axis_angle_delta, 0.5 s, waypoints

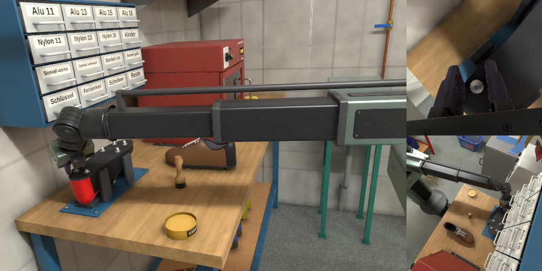R 963 108 131, 49 -38 -78, -54 -84 7, 28. Base. Camera 339 727 474, 33 -88 -34, -94 -33 -6

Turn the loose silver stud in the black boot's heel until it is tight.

position: 0.0 0.4 0.2; rotation: 0.03 -0.03 1.00 37.7
base: 0.0 0.0 0.0
